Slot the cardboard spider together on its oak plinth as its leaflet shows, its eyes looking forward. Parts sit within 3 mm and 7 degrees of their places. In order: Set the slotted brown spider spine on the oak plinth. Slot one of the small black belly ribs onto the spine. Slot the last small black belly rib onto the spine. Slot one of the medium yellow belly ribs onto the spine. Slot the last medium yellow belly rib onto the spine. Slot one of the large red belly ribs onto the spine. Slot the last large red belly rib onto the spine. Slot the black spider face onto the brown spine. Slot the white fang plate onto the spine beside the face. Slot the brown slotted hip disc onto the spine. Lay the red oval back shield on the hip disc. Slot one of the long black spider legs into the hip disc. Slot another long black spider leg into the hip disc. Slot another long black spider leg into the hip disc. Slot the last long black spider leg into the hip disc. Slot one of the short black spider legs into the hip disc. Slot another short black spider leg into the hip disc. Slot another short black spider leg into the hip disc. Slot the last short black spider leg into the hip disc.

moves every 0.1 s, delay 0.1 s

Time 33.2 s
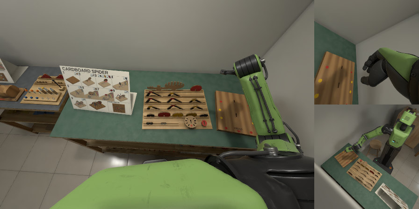C561 R611621344538590480562492578020t515529624i523564626m506564626r490541566e598607269 E494560

B496500553
R500500500 B496500543
B497500531
B499500519
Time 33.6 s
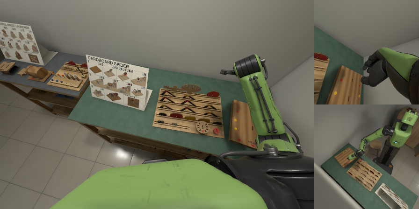C561 R611621343538590479562492578020t515529624i523564626m506564626r490541566e598607268 E494560

R501500499
B500500501
B499500501
R500500499500500500500 B499500503
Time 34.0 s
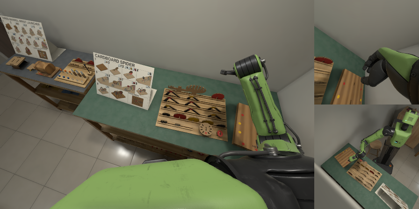C561 R611622343538590479562492578020t515529624i523564626m506564626r490541566e598607268 E494560

B500500505
B500500507
B499500509
B499500510
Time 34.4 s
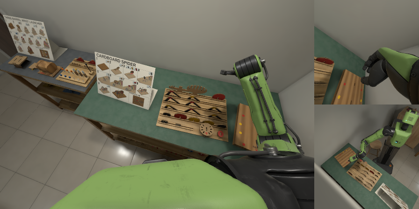C560 R611622343538590479562491578020t515529624i523564626m506564626r490541566e598607269 E494560

B499500511
B499500512
B499500514
B499500514
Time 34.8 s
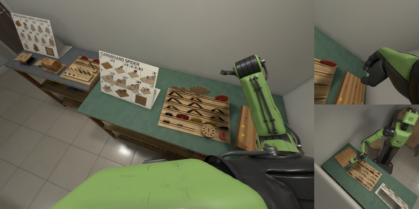C560 R611622343538590479562491578020t515529624i523564626m506564626r490541566e598607269 E494560

B499500515
B499500516
B499500517
B499500517
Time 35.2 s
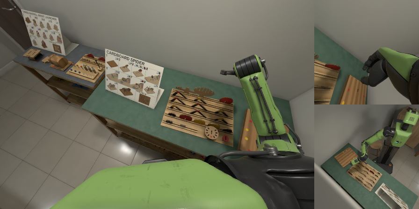C560 R611622343538590479562492578020t515529624i523564626m506564626r490541566e598607268 E494560

B498500517
B498500518
B499500518
B499500517
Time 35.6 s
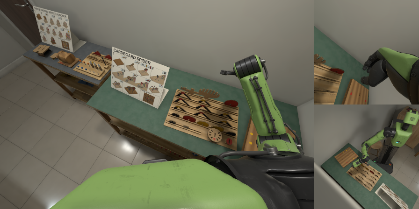C560 R611622343538590479562492578020t515529624i523564626m506564626r490541566e598607268 E494560

B499500517
B499500517
B499500517
B498500517
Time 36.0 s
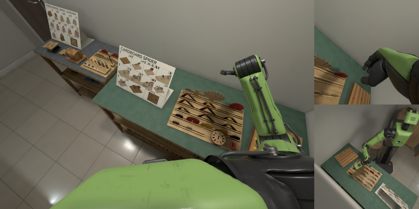C560 R611622343539590479562492578020t515529624i523564626m506564626r490541566e598607268 E494560

B498500516
B499500515
B499500513
B499500512
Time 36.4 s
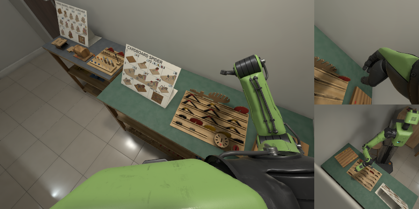C560 R611622343539590479562491578020t515529624i523564626m506564626r490541566e598607269 E494560

B499500512
B499500511
B499500509
B500500507
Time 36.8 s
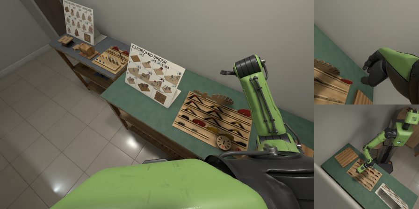C560 R611622343539590479562492578020t515529624i523564626m506564626r490541566e598607268 E494560

B500500506
B500500505
B500500504
hold
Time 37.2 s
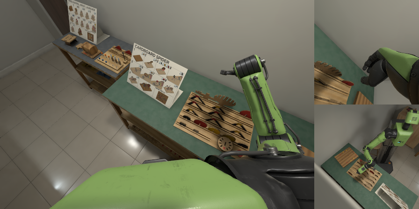C561 R611622343539590479562492578020t515529624i523564626m506564626r490541566e598607268 E494560

hold
hold
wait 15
B500500501
B501500510
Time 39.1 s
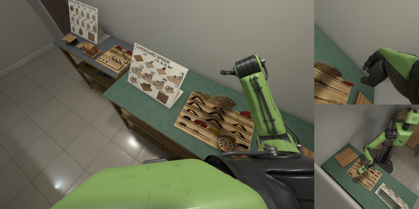C560 R611622343538590479562492578020t515529624i523564626m506564626r490541566e598607268 E494560

B503500526
R499500501 B504500543
R498500503 B505500556
B506500563
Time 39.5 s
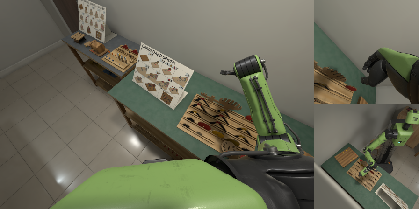C560 R611622343538590480562491578020t515529624i523564626m506564626r490541566e598607269 E494560

B507500563
B506500556
B504500543
B502500527
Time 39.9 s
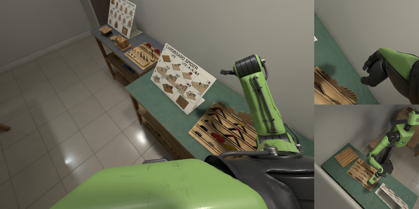C561 R611622343538590479562492578020t515529624i523564626m506564626r490541566e598607268 E494560

R500500498 B501500510
R501500498
hold
R500500500
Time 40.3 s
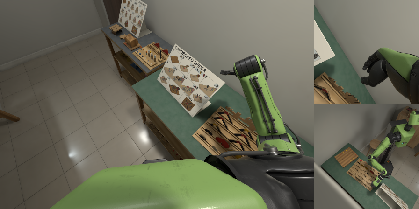C560 R612622343539590479562492578020t515529624i523564626m506564626r490541566e598607268 E494560

hold
hold
hold
E496500
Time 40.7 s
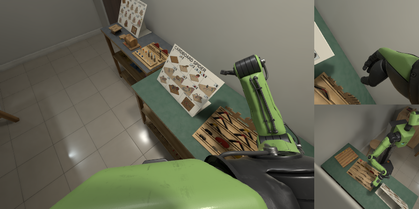C561 R612622343539590479562492578020t515529624i523564626m506564626r490541566e599607268 E494560

E477499
E447498
E413496
E387495
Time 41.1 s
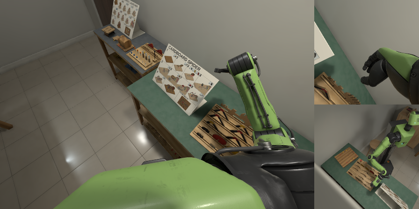C560 R602622352540590483555492583020t515529624i523564626m506564626r490541566e595607276 E489560

E375495
E380495
E402496
E437497
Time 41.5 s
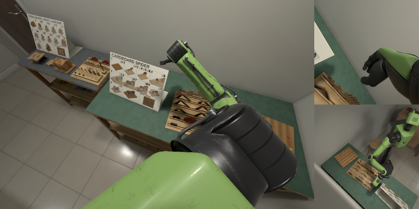C559 R531622386544590504508492599020t515529624i523564626m506564626r490541566e562608317 E461559

hold
hold
hold
hold
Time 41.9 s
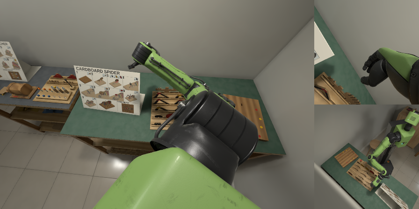C559 R498622390542590513487491599020t515529624i523564626m506564626r490541566e542608328 E448558

hold
hold
R513508502500502497500
R528517505499505493500
R539522506499506490500
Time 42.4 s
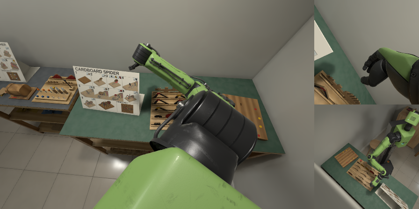C558 R501625390545589512488492599020t515529624i523564626m506564626r490541566e544607328 E448558

R544524506499506489500
R547524505499507489500
R546523504499507490500
R544521503499506490500
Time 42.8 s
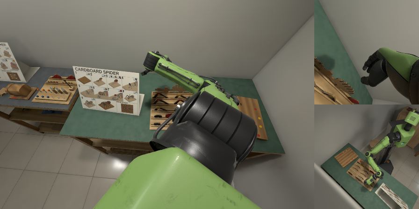C559 R520635392559580505498495600020t515529624i523564626m506564626r490541566e554604326 E448558

R540519503500505491500
R533515502500504493500
R524510501500503495500
R513505500
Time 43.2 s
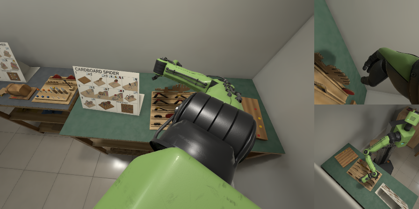C559 R537642393568573500504496600020t515529624i523564626m506564626r490541566e562600325 E448558

R504502500500500499500
hold
hold
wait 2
R500505499e500505500
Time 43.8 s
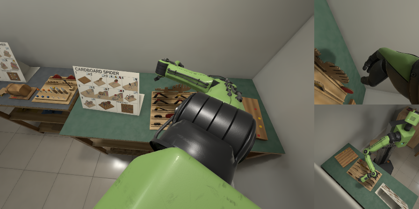C559 R539643393569572500504496600020t515529624i523564626m506564626r490541566e563599324 E448558

R500513499e500514500
R499520500e499520500
R499522500e499522500
R499519500e499520500
